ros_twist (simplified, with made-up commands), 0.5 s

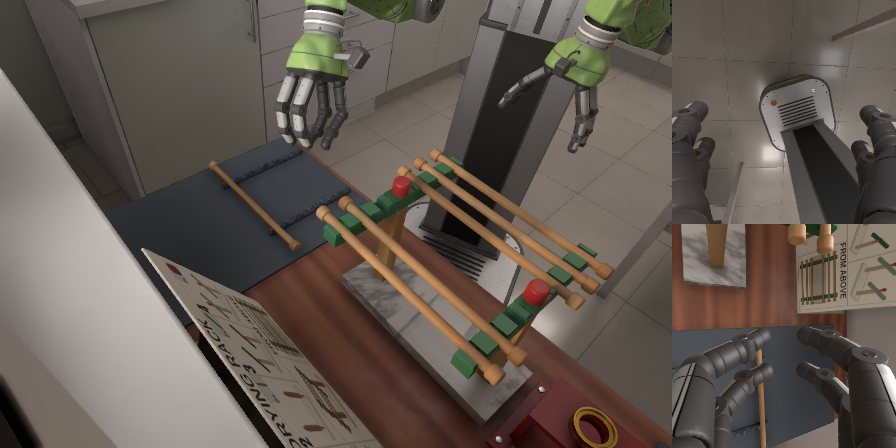R 622 -206 242, 49 17 -86, 85 -31 43, 22, tips 18 -19 147, 18 19 146, -18 19 147, -18 -19 146. L 301 95 213, 7 -12 -99, -30 -95 10, 126, tips 18 74 147, 18 -74 147, -18 -74 147, -18 74 147. Base. Camera 1111 96 652, -62 -31 -72, -50 87 5

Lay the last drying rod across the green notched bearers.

right_twist: {linear: {x: -0.015, y: -0.192, z: -0.133}, angular: {x: -0.31, y: 0.15, z: -0.15}}
right_gripper: {position: 0.022}
right_thumb: {thumb_x: 0.000, thumb_y: 0.000, thumb_z: 0.000}
right_index: {index_x: 0.000, index_y: 0.000, index_z: 0.000}
right_middle: {middle_x: 0.000, middle_y: 0.000, middle_z: 0.000}
right_ring: {ring_x: 0.000, ring_y: 0.000, ring_z: 0.000}
left_twist: {linear: {x: 0.000, y: 0.000, z: 0.000}, angular: {x: 0.00, y: 0.00, z: 0.00}}
left_gripper: {position: 0.126}
left_thumb: {thumb_x: 0.000, thumb_y: 0.000, thumb_z: 0.000}
left_index: {index_x: 0.000, index_y: 0.000, index_z: 0.000}
left_middle: {middle_x: 0.000, middle_y: 0.000, middle_z: 0.000}
left_ring: {ring_x: 0.000, ring_y: 0.000, ring_z: 0.000}
cmd_vel: {linear: {x: 0.000, y: 0.000}, angular: {z: 0.000}}
